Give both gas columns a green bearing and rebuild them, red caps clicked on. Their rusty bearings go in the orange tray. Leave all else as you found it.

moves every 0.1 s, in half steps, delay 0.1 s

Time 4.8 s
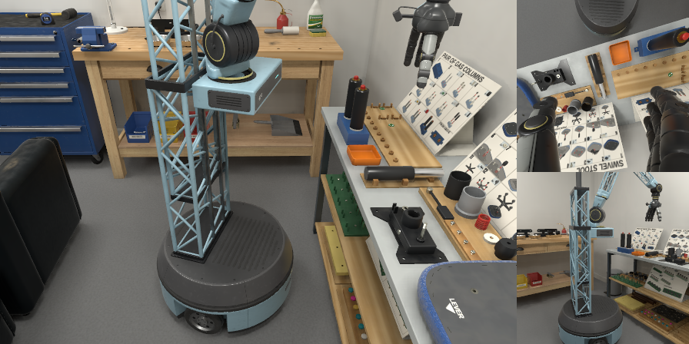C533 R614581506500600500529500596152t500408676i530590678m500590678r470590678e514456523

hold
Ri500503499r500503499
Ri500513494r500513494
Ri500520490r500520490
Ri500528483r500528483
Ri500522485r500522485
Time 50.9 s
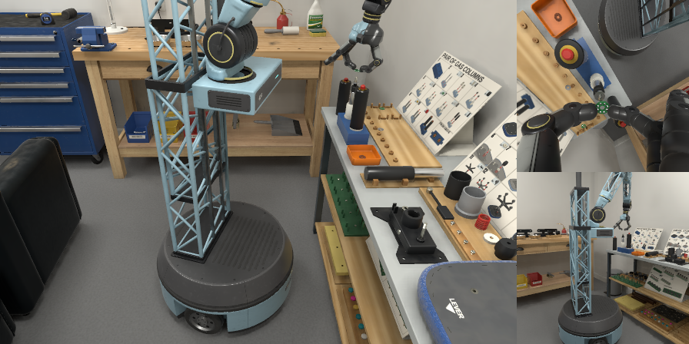C533 R594609594490599506417488554015t500479658i530615665m500517660r470613666e537464531

hold
R500500500
R500506500
R500514500
R500522500
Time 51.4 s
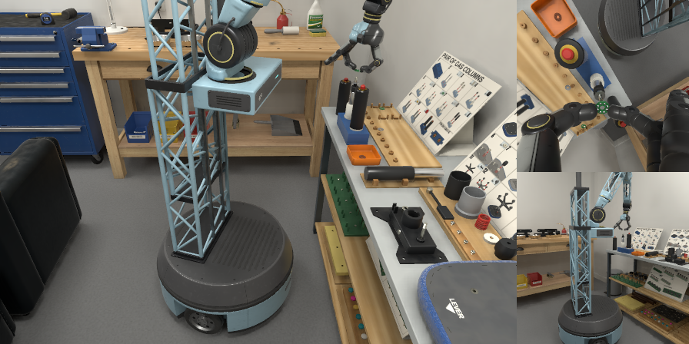C533 R594610595490599506417488554015t500479658i530615665m500517660r470613666e538464531

R500526500
R499526498
R499526498
R500526500
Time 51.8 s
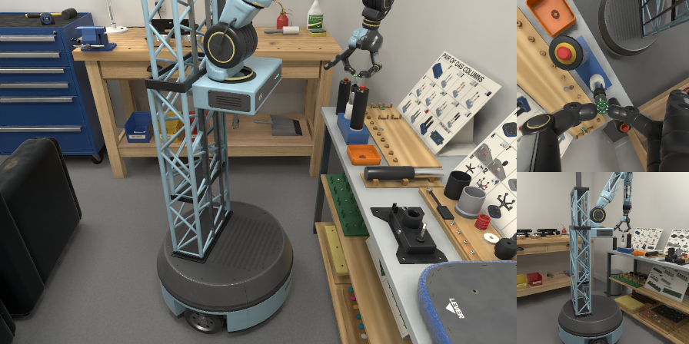C533 R594616594489599506417488554015t500479658i530615665m500517660r470613666e543467531

R500524500
R500518500
hold
hold
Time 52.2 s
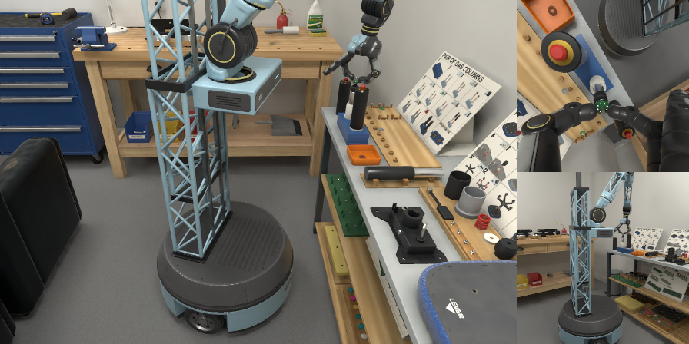C533 R594620595490599506417488554015t500479658i530615665m500517660r470613666e545469532

hold
hold
hold
hold
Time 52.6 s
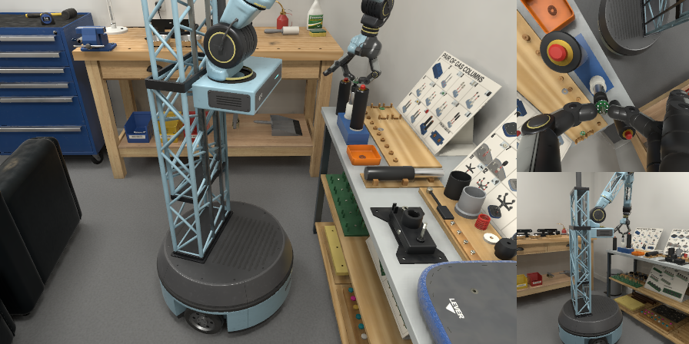C533 R594620595490599506417488554015t500479658i530615665m500517660r470613666e545469532

Ri500502498m500498500
R500502500t500501500i500501499m500499500
Rt500499500i500501500m500501500
hold
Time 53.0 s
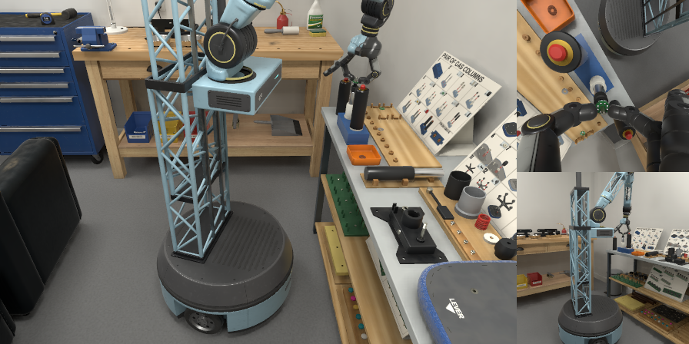C533 R594620595490599506417488554015t500479658i530612667m500518661r470613666e545469532

Rt500498500m500501500
R499498498t500498500m500502500r500501499
R500486500t500496500i500505496m500504500r500505496
R500470500499500498500t500497500i500507494r500508494
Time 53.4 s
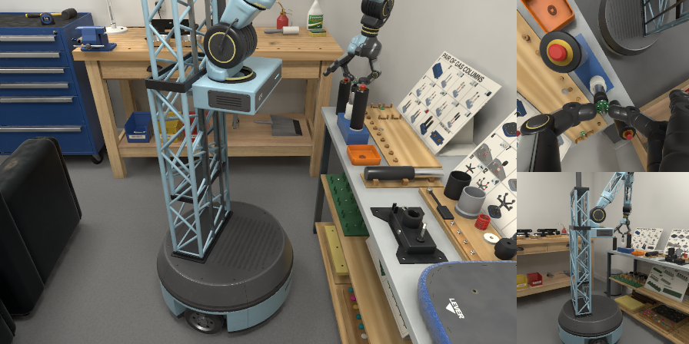C533 R594620594490599506417488554018t500478658i530615665m500519660r470613666e545468531

R504454499498504497500i500508494r500508494
R510448497498510497500i500506495r500506495
R522466495498512497500r500504497
R537494491499514498500i500502498r500503498
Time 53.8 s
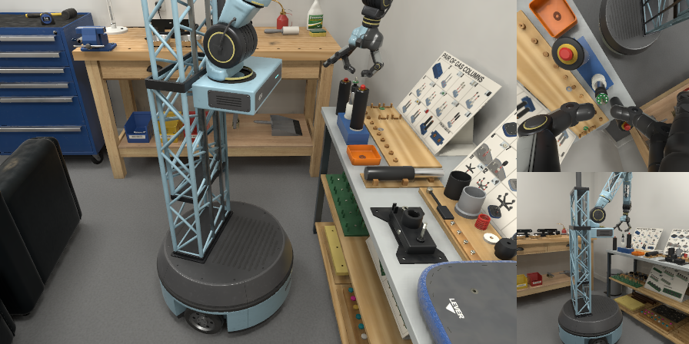C533 R595611594492600505419491558023t500475658i530623658m500522660r470622659e538464533

R551530487499522498500
R560556486498530497500
R561576487498536497500r500501499
R557586488498542497500
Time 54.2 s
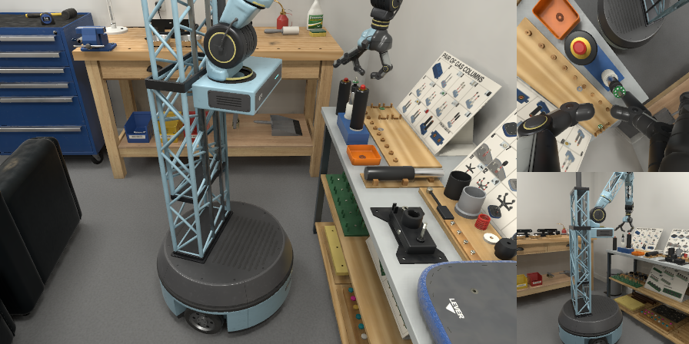C533 R607618592494600505431492572024t500475658i530625657m500522660r470623659e549471534

R551590487496544495500
R547592488496544495500
R544594491496542495500
R541596490496540495500
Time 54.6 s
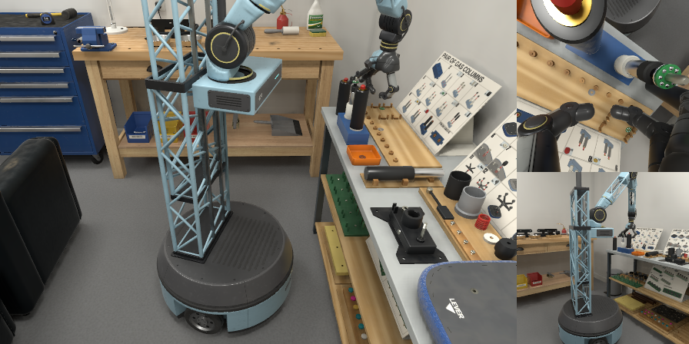C533 R617638590497600504457495590024t500475658i530625657m500522660r470623659e564482541

R532594492498536497500
R528588493500532497500
R519568495500522497500
R509544498500512497500
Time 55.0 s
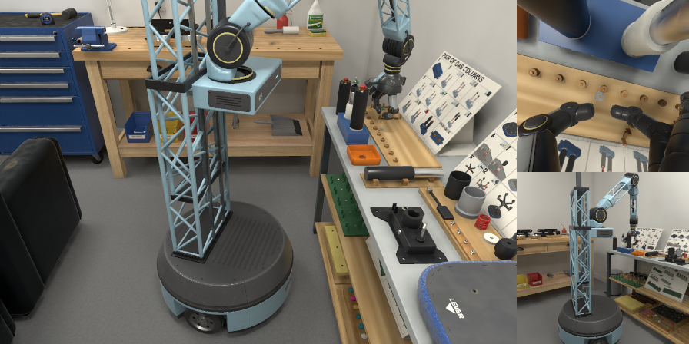C533 R624655589498600504479496598024t500475658i530625657m500522660r470623659e573491546

R500520500
R499508498
hold
hold
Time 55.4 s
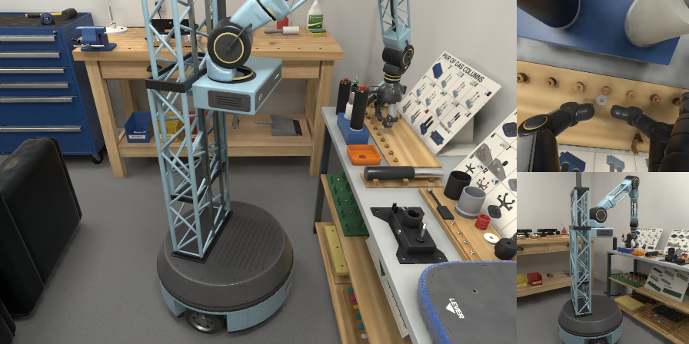C533 R625661588499600504484496599024t500475658i530625657m500522660r470623659e576494548

hold
hold
R500508500
R500518500
R500524500
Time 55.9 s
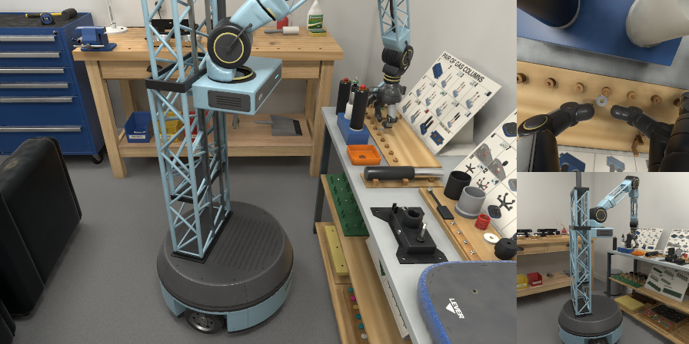C533 R625662588499600504484496599024t500475658i530625657m500522660r470623659e576495549

R500524500
R500524500
R500522500
R500512500
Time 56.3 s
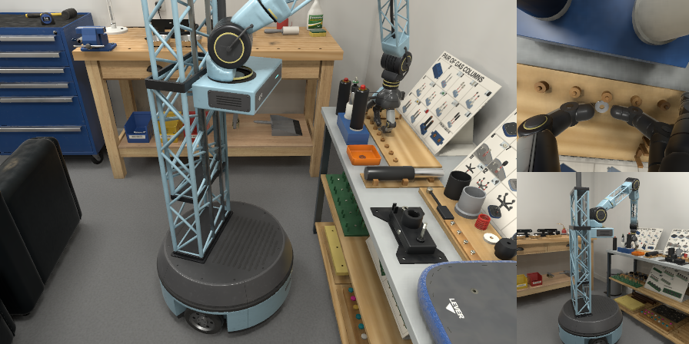C533 R625668588499600504484496599023t500475657i530625657m500522660r470623659e579499550

Rt500500501
R500504500500500500500m500501500
hold
Rt500501501m500498500
